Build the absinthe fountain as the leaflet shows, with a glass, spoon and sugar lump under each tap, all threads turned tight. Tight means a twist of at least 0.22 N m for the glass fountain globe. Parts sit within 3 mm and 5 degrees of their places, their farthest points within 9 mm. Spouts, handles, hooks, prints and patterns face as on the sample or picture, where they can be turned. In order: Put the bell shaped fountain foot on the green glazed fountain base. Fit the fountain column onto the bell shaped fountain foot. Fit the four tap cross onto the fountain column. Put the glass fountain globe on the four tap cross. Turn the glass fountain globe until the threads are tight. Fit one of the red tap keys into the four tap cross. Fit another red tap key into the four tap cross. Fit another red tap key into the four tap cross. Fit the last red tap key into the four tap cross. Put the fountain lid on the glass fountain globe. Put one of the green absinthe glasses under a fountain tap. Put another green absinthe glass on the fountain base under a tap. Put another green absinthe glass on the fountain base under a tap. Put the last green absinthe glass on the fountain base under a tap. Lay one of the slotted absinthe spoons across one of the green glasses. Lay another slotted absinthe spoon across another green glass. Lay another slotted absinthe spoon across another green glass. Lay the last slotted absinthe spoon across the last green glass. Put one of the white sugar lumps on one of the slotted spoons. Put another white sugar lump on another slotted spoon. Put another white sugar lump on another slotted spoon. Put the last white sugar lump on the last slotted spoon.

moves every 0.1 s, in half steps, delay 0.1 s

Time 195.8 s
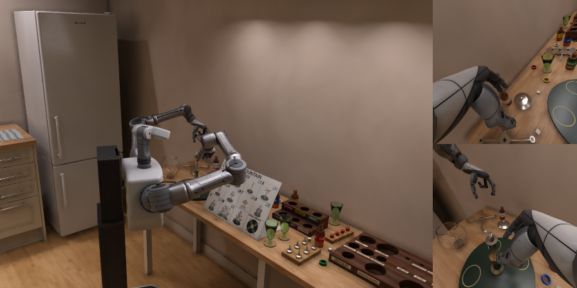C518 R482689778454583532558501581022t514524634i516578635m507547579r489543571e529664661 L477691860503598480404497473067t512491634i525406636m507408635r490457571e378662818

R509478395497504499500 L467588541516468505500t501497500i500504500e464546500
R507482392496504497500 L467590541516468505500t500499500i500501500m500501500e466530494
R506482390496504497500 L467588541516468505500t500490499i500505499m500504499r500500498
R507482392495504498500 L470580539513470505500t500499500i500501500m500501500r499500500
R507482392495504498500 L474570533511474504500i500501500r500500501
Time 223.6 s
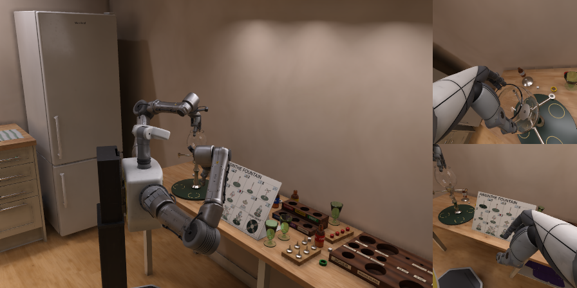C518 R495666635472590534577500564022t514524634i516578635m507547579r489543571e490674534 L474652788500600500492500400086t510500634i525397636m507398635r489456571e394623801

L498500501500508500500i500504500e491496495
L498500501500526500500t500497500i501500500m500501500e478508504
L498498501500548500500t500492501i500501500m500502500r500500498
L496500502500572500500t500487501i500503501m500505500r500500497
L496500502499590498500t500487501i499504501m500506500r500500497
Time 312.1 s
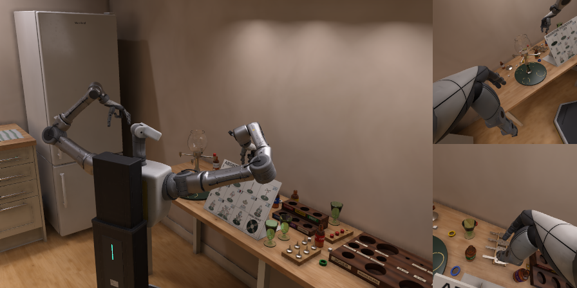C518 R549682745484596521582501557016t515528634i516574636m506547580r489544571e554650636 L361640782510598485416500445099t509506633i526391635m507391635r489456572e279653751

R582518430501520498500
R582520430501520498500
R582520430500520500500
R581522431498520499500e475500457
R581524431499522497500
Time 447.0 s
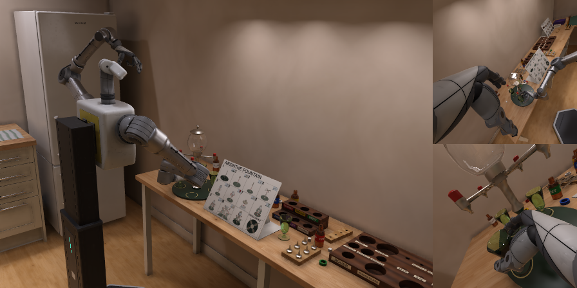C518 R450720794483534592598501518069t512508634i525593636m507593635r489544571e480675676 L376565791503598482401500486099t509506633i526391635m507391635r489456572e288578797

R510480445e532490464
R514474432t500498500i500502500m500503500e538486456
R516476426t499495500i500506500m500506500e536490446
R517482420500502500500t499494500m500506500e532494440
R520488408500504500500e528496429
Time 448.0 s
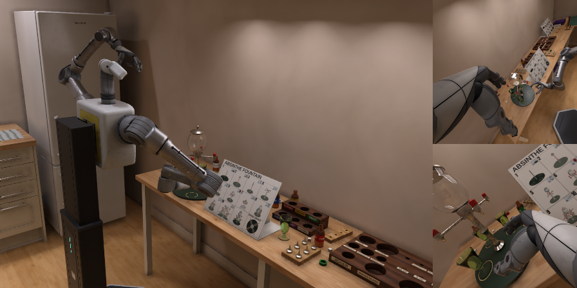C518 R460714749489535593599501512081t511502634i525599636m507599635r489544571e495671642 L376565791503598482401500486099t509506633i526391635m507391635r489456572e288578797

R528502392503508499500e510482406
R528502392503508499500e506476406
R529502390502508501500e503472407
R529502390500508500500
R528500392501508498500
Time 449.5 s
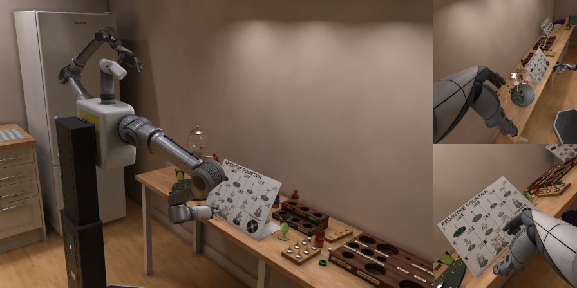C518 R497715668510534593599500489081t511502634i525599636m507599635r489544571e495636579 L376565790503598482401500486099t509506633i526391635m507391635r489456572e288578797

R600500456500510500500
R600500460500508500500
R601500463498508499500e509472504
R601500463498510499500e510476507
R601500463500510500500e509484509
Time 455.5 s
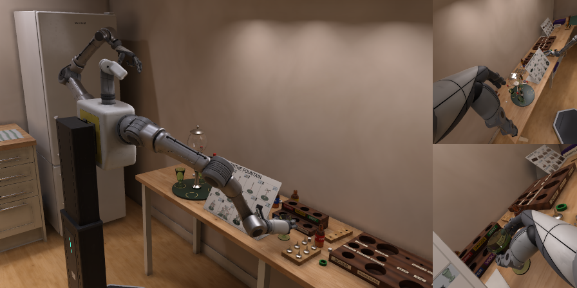C518 R588723654532534589594500466047t513519634i526585635m507581635r489544567e504638594 L377565790503598482401500486099t509506633i526391635m507391635r489456572e288578797

Rt503532492i498483497r500501497
Rt503532492r500501497
Rt503532491r500501497
Rt503532491
R498496499t502532491m500485495r500501498
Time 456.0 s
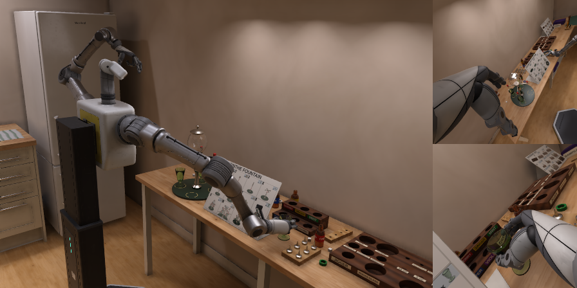C518 R588723654532534589594499466047t513519634i525584636m506581635r489545562e504638594 L377565790503598482401500486099t509506633i526391635m507391635r489456572e288578797

Rt502532492
Rt502532492r500501499
Rt502532492
Rt502532491
R496488498t502532491e504488502
R497472497t502532491e506474496
R494460489t502532491
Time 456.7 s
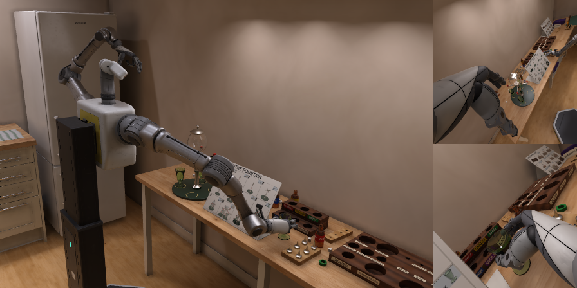C518 R588722654532534589594499466047t513519634i525584636m507581635r489546560e504637594 L377565790502598482401500486099t509506633i526391635m507391635r489456572e288578797

R488454473500498500500t502532492
R482448452500494500500t502532492
R474446431500490500500t502532491
R469444418500488500500t502532491
R467442414502488501500t502532491
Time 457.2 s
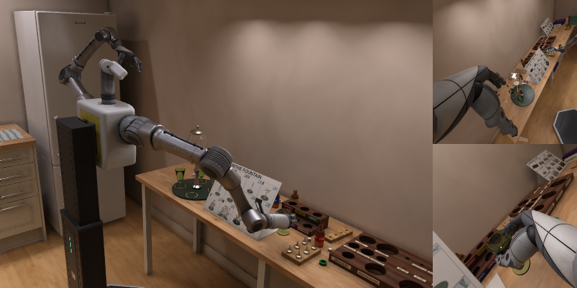C518 R584709642528534590596499471047t513519634i525584636m507581635r489546560e502624584 L377565790502598482401500486099t509506633i526391635m507391635r489456572e288578797

R458444428502488501500t502532491
R450450451501486498500t502532491
R440458481501484498500t502532492
R432466515500484500500t502532492
R425476545500486500500t502532491
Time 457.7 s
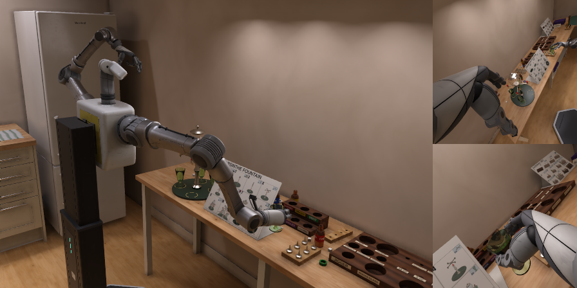C518 R571696629517534592598500482047t513519634i525584636m507581635r489546560e494610572 L377565790502598482401500486099t509506633i526391635m507391635r489456572e288578797

R423486566502486501500t502532491e498480499
R427492579502486501500t501532491e506490507
R429496584501488498500t501532492
R430498585500488500500t501532492
R431496583500488500500t501532491
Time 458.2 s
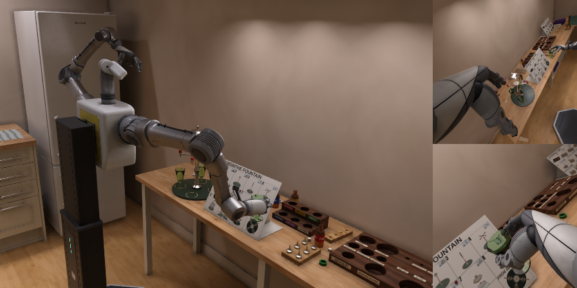C518 R549694650506534594600500494047t513519634i525584636m507581635r489546560e493604572 L377565790502598482401500486099t509506633i526391635m507391635r489456572e288578797

R431496583500488500500t501532491
R431498583500488500500t501532491
R431498583502486501500t501532491
R431496583502486501500t501532492
R431496583500488500500t501532492e525522531
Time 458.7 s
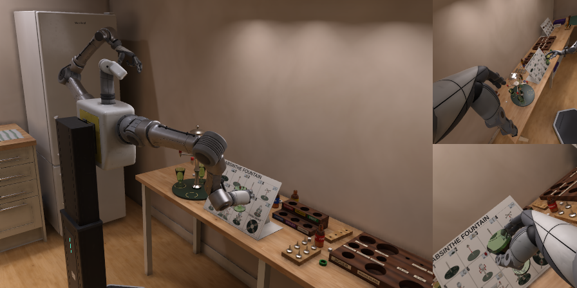C518 R532694671497534594600500504047t513519634i525584636m507581635r489546560e496607575 L377565790503598482401500486099t509506633i526391635m507391635r489456572e288578797

R431496583500488500500t501532491
R431498583500488500500t501532491
R431498583500488500500t501532491
R432496581500488500500t501532491
R432496581500488500500t501532491
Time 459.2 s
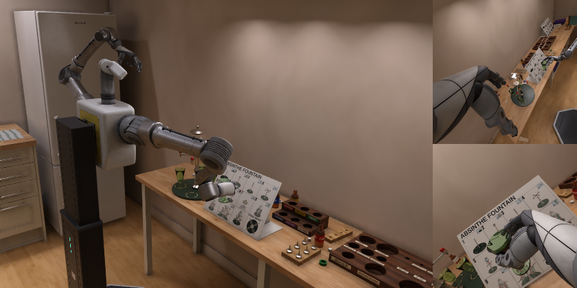C518 R514694694487534593599500514047t513519634i525584636m507581635r489546560e502615584 L377565790502598482401500486099t509506633i526391635m507391635r489456572e288578797

R432498581500490500500t501532492
R432500581500490500500t501532492e530538569
R434504582500488500500t501532491
R437508584500488500500t501532491
R439516584500488500500t501532491i499484497
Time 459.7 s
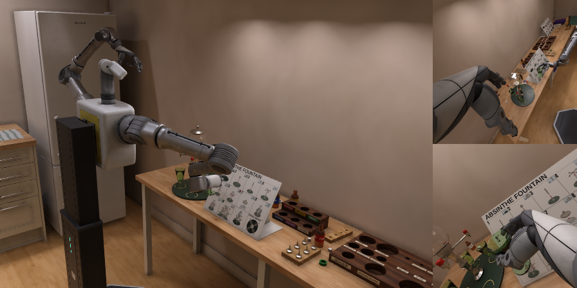C518 R493695719477534591597500525047t513519634i525584636m507581635r489546560e511629604 L376565791503598482401500486099t509506633i526391635m507391635r489456572e288578797

R444522584500488500500t501532491
R446528583500488500500t501532491
R448534584500488500500t500532491
R453540584500490500500t500532491e495550592
R458544582500490500500t500532491e491546592
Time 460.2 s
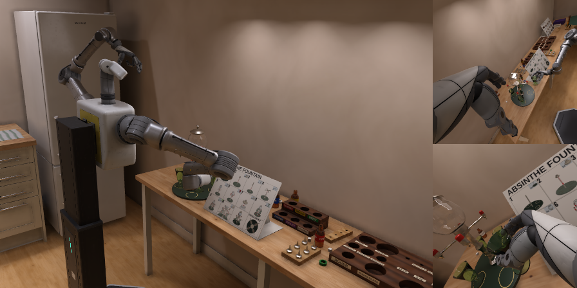C518 R479704743467534588594500535047t513519634i526584636m507581635r489546560e511644628 L376565791503598482401500486099t509506633i526391635m507391635r489456572e288578797

R462546577498490499500t500532491
R466546568498490499500t500532491
R475536555t500532491
R483524536500496500500t500532491
R492512518t500532491
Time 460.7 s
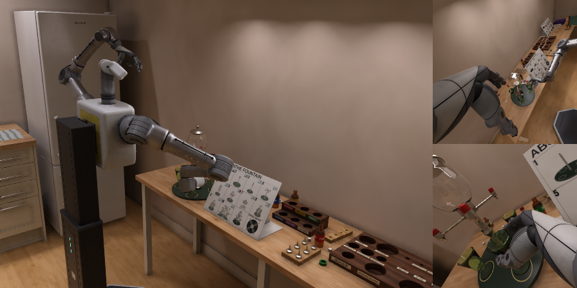C518 R471715760461535585591500542047t513519634i526584636m507581635r489546560e507653644 L376566791503598482401500486099t509506633i526391635m507391635r489456572e288578797

R498504504t500532491
Rt500532491
Rt500532491
Rt500532491
Rt500532491
Rt500532491
Rt500532491
Rt500532491
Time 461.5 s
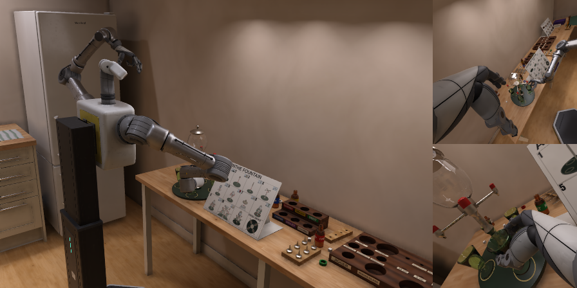C518 R470716762460535585591500542047t513519634i526584636m507581635r489546560e506654646 L376565791503598482401500486099t509506633i526391635m507391635r489456572e288578797

R500498496t500532491
R501498494t500532491
Rt500532491
Rt500532491
Rt500532491
R499500497t500532491
R498504499497500501500t500532491
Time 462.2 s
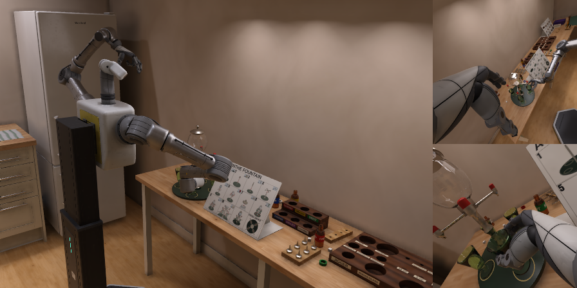C518 R470716761460535585591500542047t513519634i526584636m507581635r489546560e506655646 L376565791503598482401500486099t509506633i526391635m507391635r489456572e288578797

R500510500t500532491
R500510500499500502500t500532491
R499510497t500532491
R499508497t500532491
R500508496t500532491
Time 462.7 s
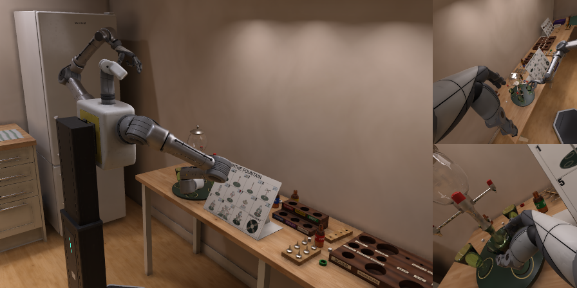C518 R470719762460535584591502543047t513519634i526584636m507581635r489546560e506656647 L376565791503598482401500486099t509506633i526391635m507391635r489456572e288578797

Rt500532491
Rt500532491
Rt500532491
Rt500532491
Rt500524495i499488498m500489497
Rt500508499i500496500m500496499
Rt500499500i500501500m500501500
hold
Ri500501500
Rt500500499m500501500
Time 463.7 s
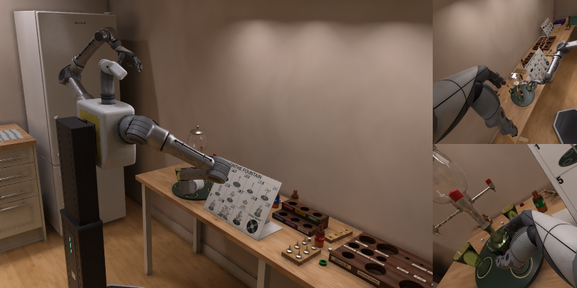C518 R470720761460536584591502542051t513517634i526586636m507583635r489546560e505656647 L376565791503598482401500486099t509506633i526391635m507391635r489456572e288578797

Rt500498500i500503500m500503500
Rt499493500i500506500m500507500r500499503
Rt499491500i499508500m500509500r500498506
Rr500497507
Rt500497500i500502500r500498507
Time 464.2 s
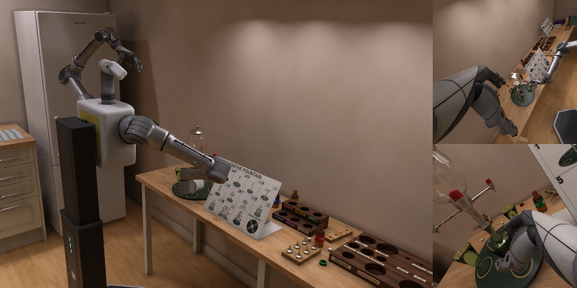C518 R470720761460536584591502542067t512510634i526593636m507591635r489545565e505657647 L376565791503598482401500486099t509506633i526391635m507391635r489456572e288578797

Ri500499500
Rr500500503
Rt500501500
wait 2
R507494485
R514486469
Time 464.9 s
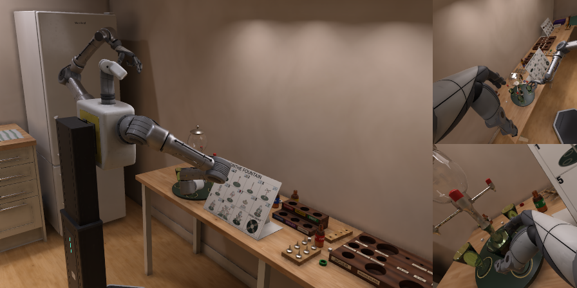C518 R470720761460536584591502542068t512508634i525593636m507593635r489543571e505657647 L376565791503598482401500486099t509506633i526391635m507391635r489456572e288578797

R522478453
R524472443
R524460443498498499500e524450454
R522448453495496497500e528432467
R516438470492494494500e530420483
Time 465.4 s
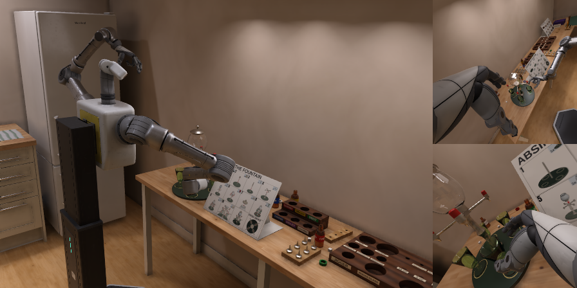C518 R476714749460536584590502543068t512509634i525593636m507593635r489543571e510649635 L376565790503598482401500486099t509506633i526391635m507391635r489456572e288578797

R513432482490490493500e529410498
R525428479486488492500e528394491
R541432464483488488500e523382480
R558438450483486485500e515364483
R569448441483486485500e507356485
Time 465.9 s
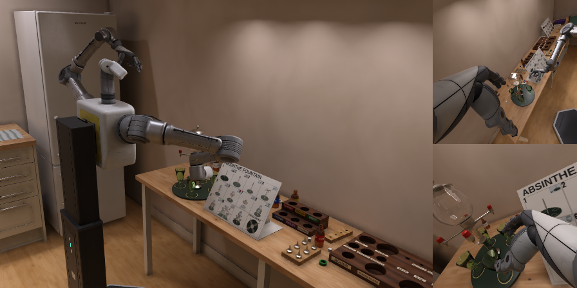C518 R483697741457549576587500549068t512509634i525593636m507593635r489543571e517623630 L376566791503598482401500486099t509506633i526391635m507391635r489456572e288578797

R577456438483486485500e497362483
R579460437483486485500e488378479
R579462437483488485500e483400466
R578466435483488485500e478422457
R578466435483488484500e476438452
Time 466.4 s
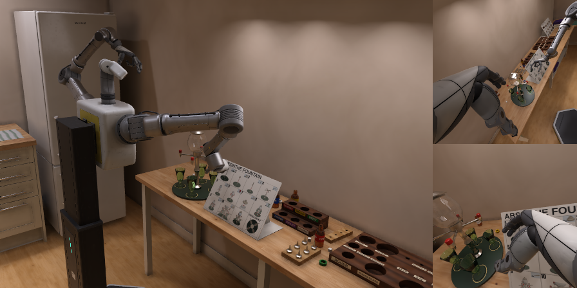C518 R505685723457567560580497560068t512509634i525593636m507593635r489543571e514586620 L376565791503598482401500486099t509506633i526391635m507391635r489456572e288578797

R578464435483488484500
R578464437484488486500
R578466437483488485500
R576466436483488484500
R575464438483488484500
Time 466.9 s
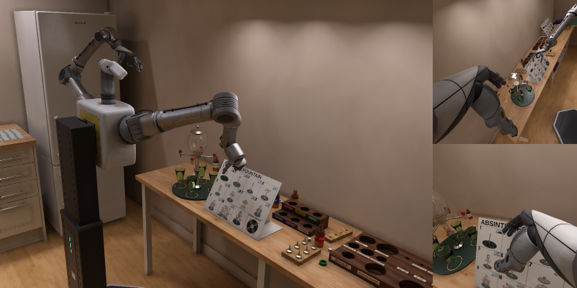C518 R526677705461581544572496570068t512509634i525593636m507593635r489543571e507574607 L376565790503598482401500486099t509506633i526391635m507391635r489456572e288578797

R575466438485488484500e481492460
R577466438484488486500e483512450
R576468436483490485500
R576468436483490484500
R568470443487490485500
